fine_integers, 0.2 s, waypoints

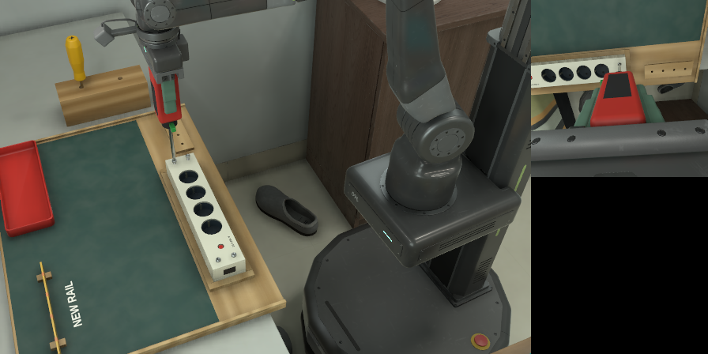R 544 -172 214, 1 0 -100, -8 -100 0, 42. Camera 789 701 910, -32 -63 -71, -89 45 0
54371,-17223,21417,-31377,1250,-158,4191

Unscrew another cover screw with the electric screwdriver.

54363,-17219,20560,-31401,1239,-124,3170
